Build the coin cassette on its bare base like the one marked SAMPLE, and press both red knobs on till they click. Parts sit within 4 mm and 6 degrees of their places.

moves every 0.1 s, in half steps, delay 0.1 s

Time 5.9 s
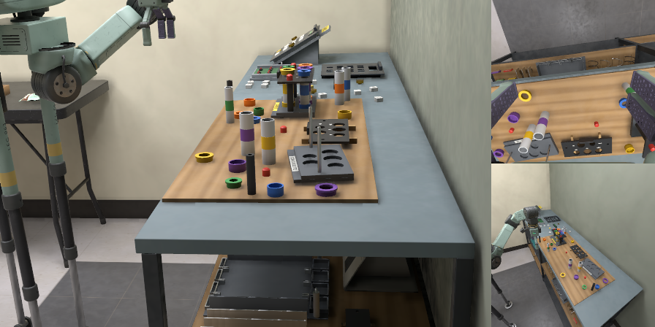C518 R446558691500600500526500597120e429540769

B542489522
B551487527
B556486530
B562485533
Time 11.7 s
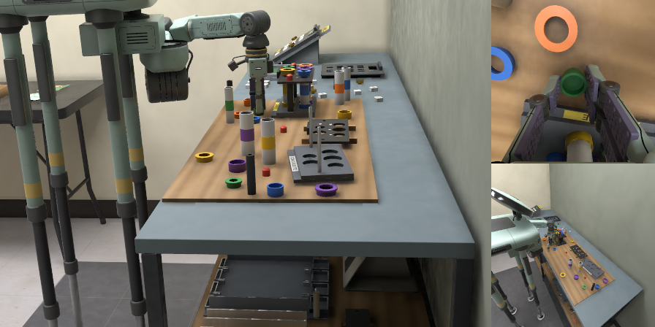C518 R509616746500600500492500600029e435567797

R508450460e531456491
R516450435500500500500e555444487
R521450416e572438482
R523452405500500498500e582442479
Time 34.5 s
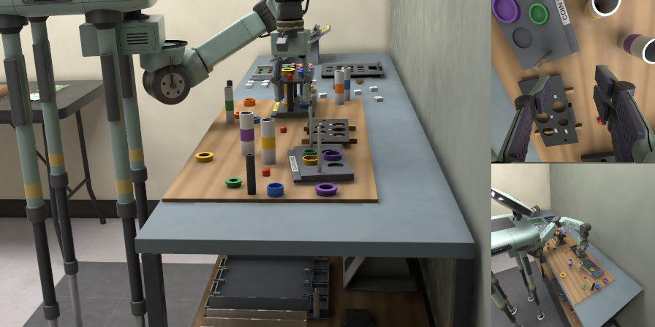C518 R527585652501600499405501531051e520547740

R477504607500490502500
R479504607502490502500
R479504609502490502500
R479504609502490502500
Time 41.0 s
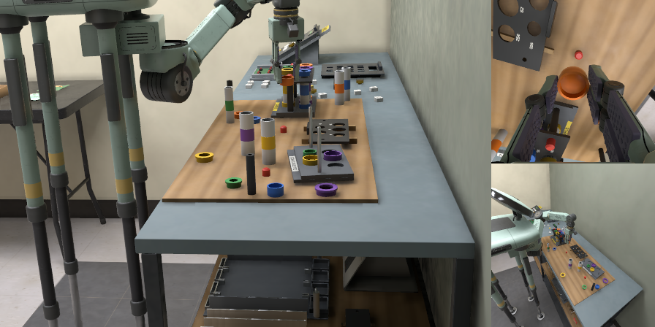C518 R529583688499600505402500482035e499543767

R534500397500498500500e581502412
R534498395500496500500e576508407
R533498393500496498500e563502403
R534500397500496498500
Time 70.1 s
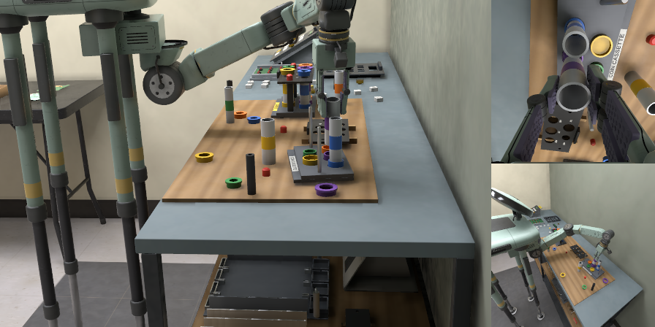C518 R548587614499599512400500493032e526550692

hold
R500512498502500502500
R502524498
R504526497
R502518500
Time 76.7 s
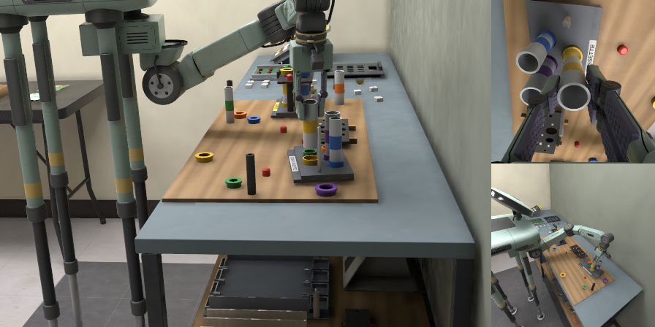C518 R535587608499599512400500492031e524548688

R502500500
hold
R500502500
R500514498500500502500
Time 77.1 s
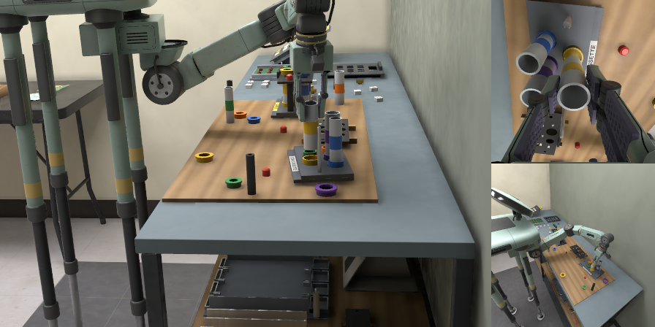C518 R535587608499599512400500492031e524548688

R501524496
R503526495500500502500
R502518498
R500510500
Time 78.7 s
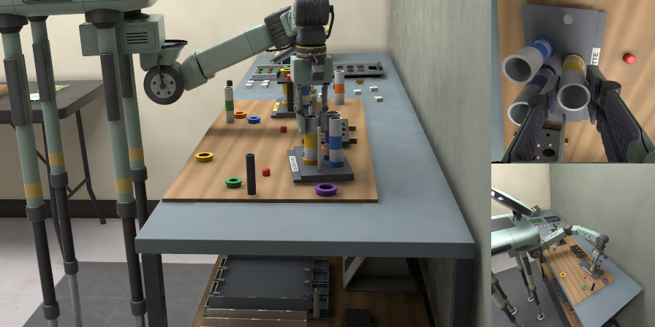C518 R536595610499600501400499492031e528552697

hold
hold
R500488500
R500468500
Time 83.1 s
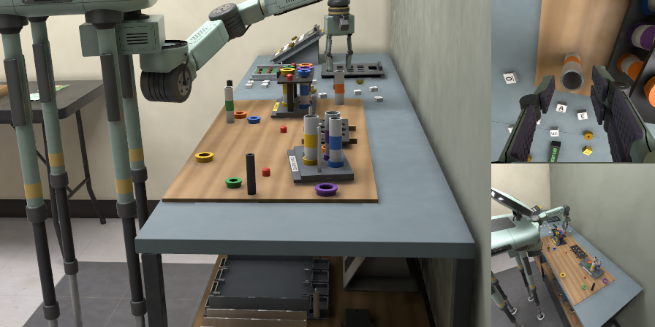C518 R572592768500600501400500493044e487557784

R498540500
R500526500500500500460
R500512500500500500460
R500508500500500500460
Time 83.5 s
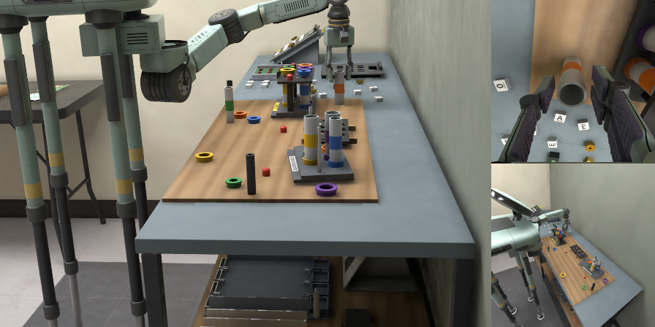C518 R572600768500600501400500493040e486561786

R500502500500500500460
hold
hold
hold
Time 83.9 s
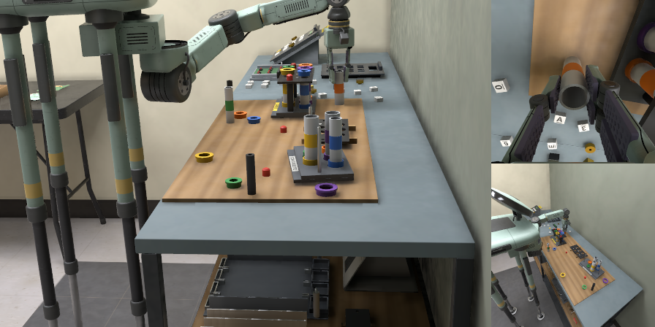C518 R572601768500600501400500493028e486562786

hold
R499482492
R497466478
R492468451
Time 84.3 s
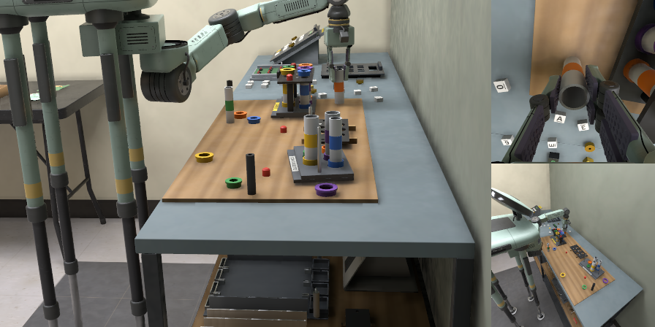C518 R572598767500600500400500493028e487561786

R488480423502500500500
R484486403
R481490398502500502500
R481492392
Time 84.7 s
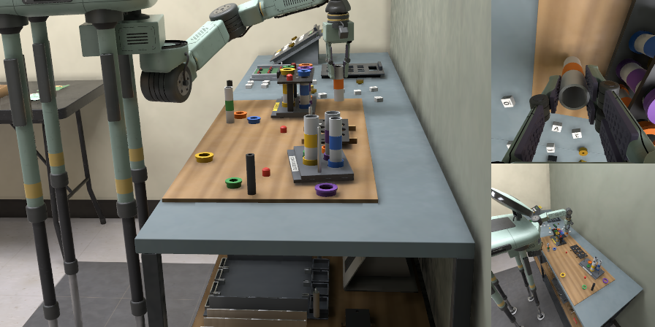C518 R569594750500600502400501492028e488557783

R483490393502500500500
R483490391502500500500
R483490393
R483490393500500502500
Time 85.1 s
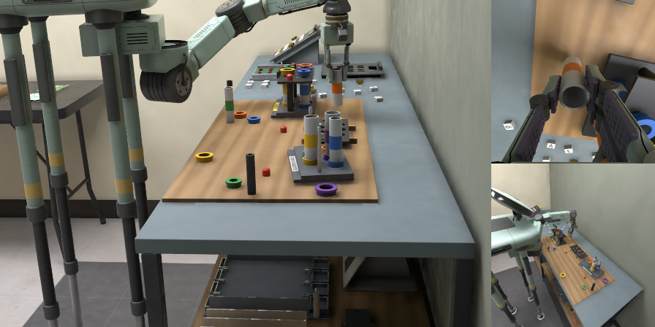C518 R565592724500600504400501493028e495552776

R483490393502500502500
R483490393
R483492391502500500500
R481490394
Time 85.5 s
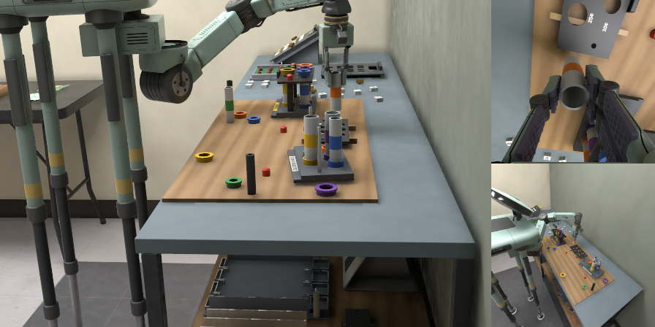C518 R561590704499600506400500492028e502548768

R481490394502500500500
R483490393e552502435
R483492393e554510433
R483492391502500500500e546498424
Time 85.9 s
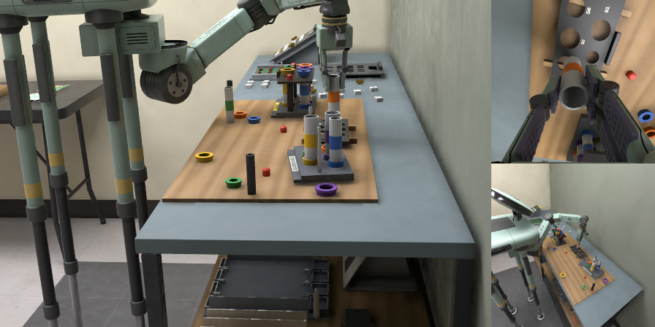C518 R557588681500600508400500492028e511545755

R483490393
R481488394502500500500
R483490395
R483490391502502500500
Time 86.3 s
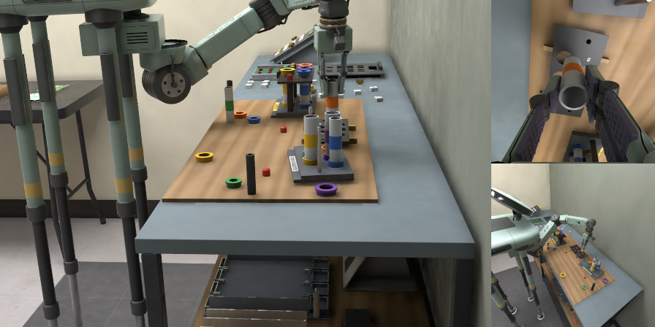C518 R553585656499599510400500492028e521542732

R481492396
R482492402502500500500
R486494411
R488504427
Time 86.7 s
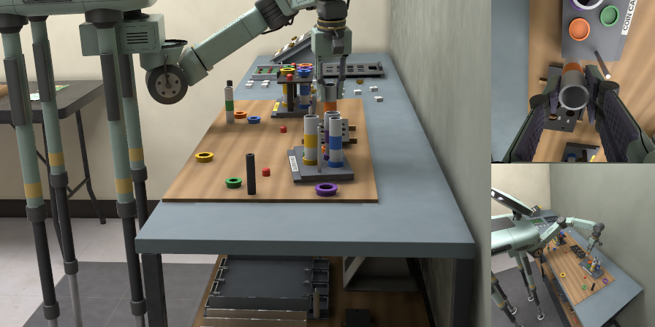C518 R549584637499599512400500493028e523541717

R492514451500500500500
R496518472500500500500
R498516490
R500508500
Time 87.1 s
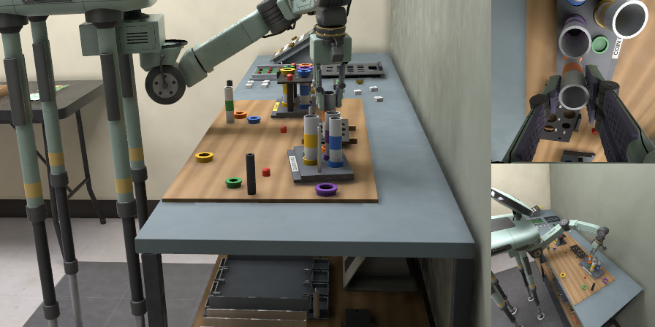C518 R548587627499599513400500493028e524543705

hold
R502500500
hold
R500502500
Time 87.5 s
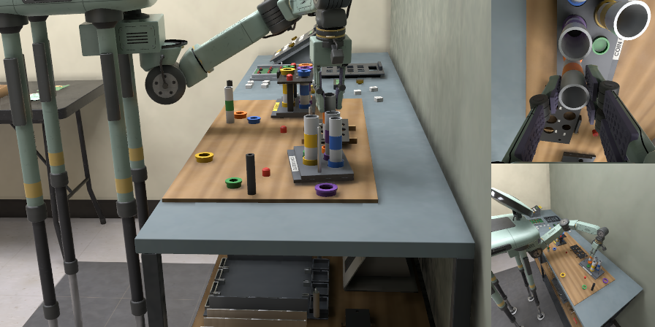C518 R548587627499599512400500493028e525543705

R502514498500500502500
R503524495499500504500
R503524495
R500518500
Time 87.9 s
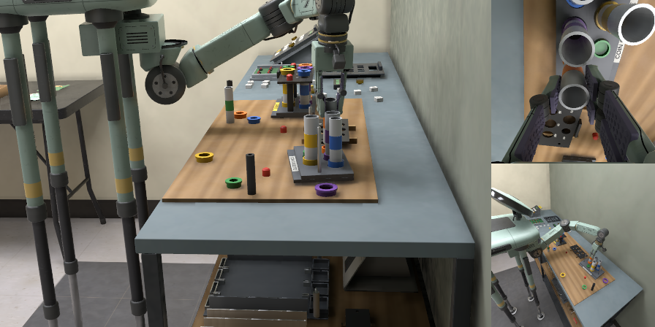C518 R548591626497599512400498493028e525545705

R498512500
R500508500
R502504498
R500504498496500499500
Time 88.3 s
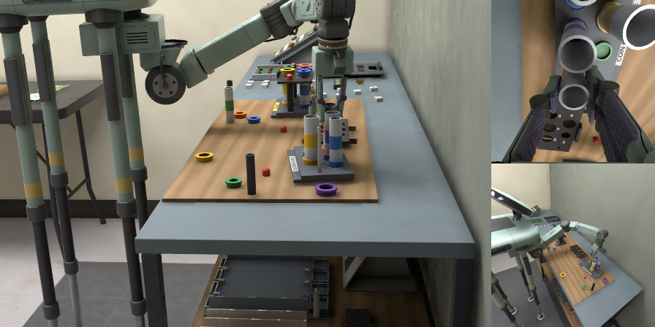C518 R548593626497599512400498493028e526546705

R499504504489500498500
R500508512484500499500
R500508514484500501500
R500508510488500500500e507520533
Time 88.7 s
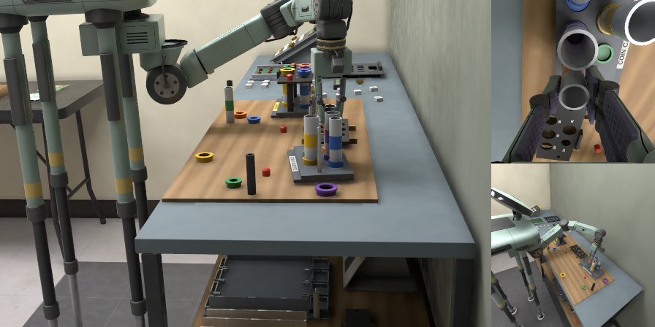C518 R548594628499600504400499493028e527547711

R499506504
hold
hold
R500500500500500500510
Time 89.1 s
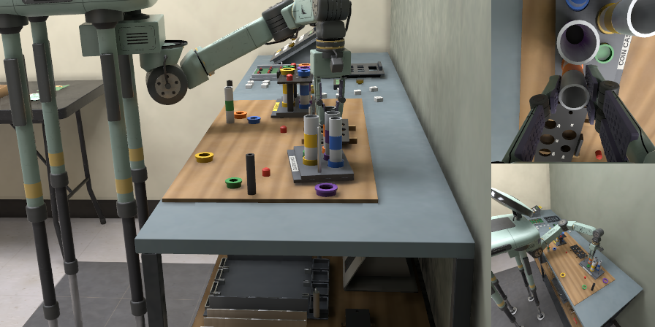C518 R548595629498600500400498493028e528550715

R500500500500500500508
hold
hold
hold
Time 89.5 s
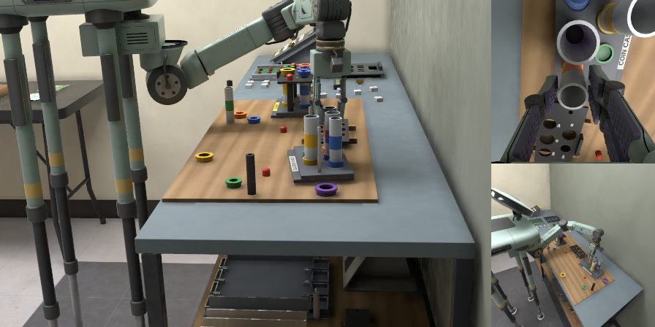C518 R548595629498600500400498493036e528550715

R500488500
R500474500
R500460500
R500450500
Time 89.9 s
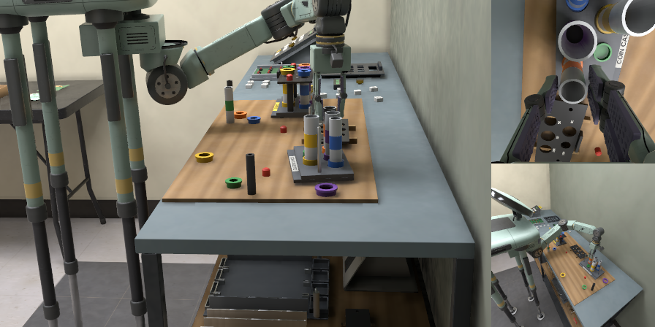C518 R548590629499600500400499493036e527548715

R500454500
R500462500
R500478500
R500488500
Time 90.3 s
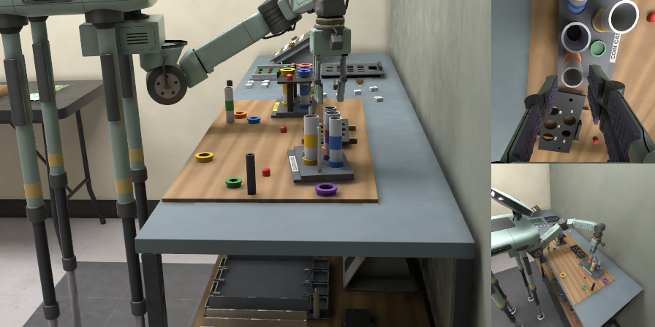C518 R548582629499600500400498493036e525544713

hold
R500498500
hold
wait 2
B497497502
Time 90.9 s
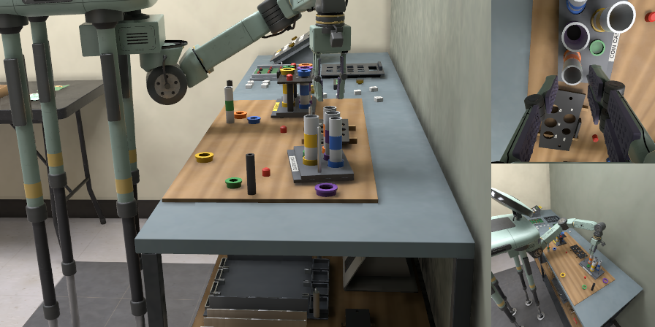C518 R548582629499600500400498493036e525544713

B494492507
B490486513
B486481518
B483476522
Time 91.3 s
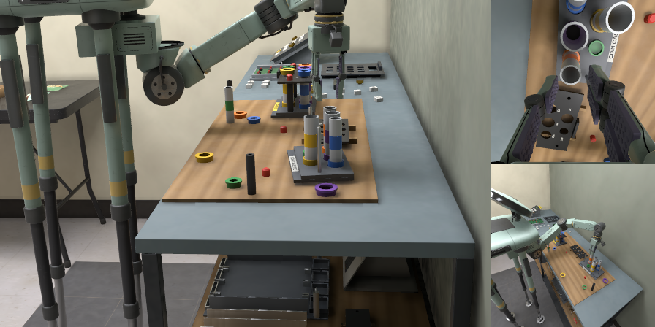C518 R547582629498600500401498490036e521544712

B480471526
R500500498 B477466530
B474462534
B472460537
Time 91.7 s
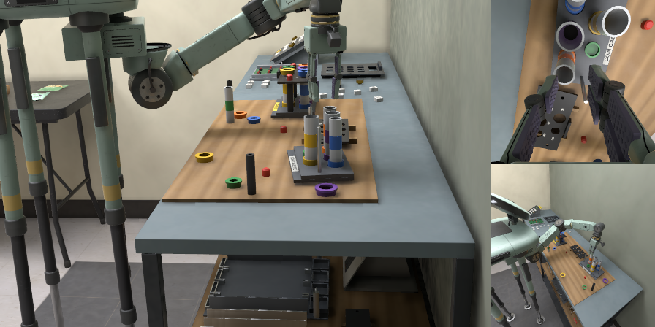C518 R545582628498600499402498482036e514544710

B472458537
B471457539
B470455540
B470456540
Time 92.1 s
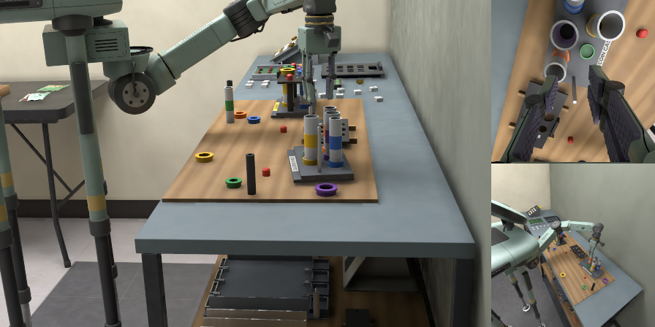C518 R541582628499600499405498470036e499544704

B471457539
B472459537
B473461535
B475464532
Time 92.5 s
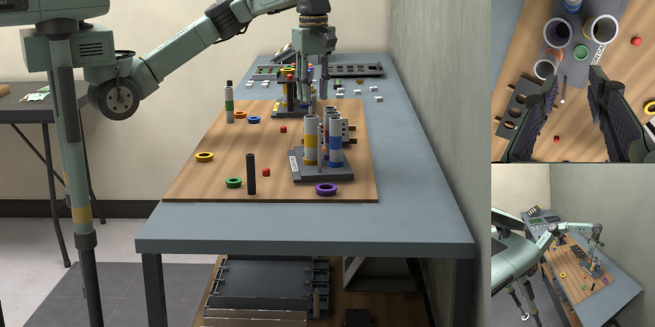C518 R538582627499600499409498459036e487544698

B479469528
B482473524
B485478520
B488484515
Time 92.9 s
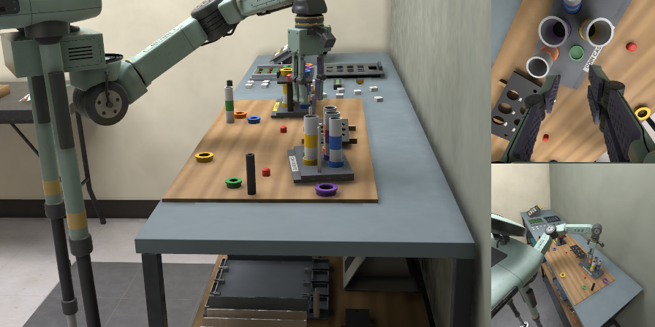C518 R536582625499600499412499453036e481544693

B492489511
B496495505
hold
hold
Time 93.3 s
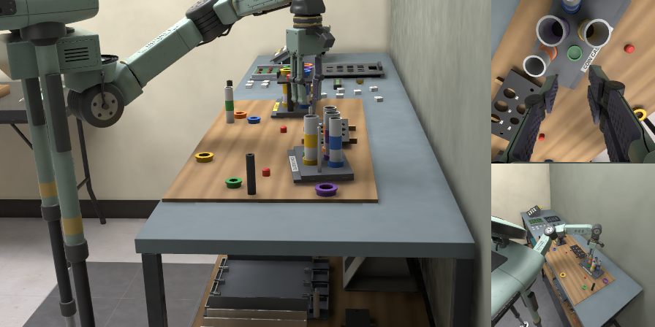C518 R535582625499600499413499451036e479544692

hold
hold
hold
R494486513
R486476529
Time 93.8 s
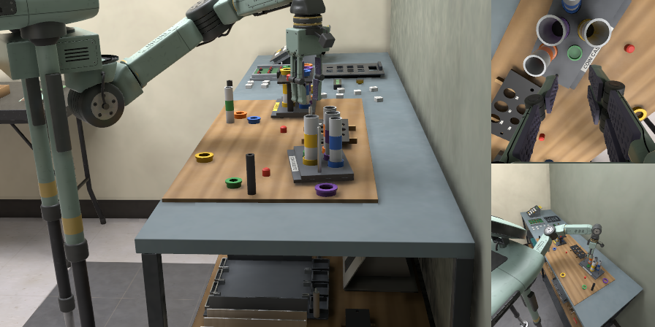C518 R535582625499600499413499451036e479544692

R474482553500502500500
R465496572
R458504592500502500500
R453506597
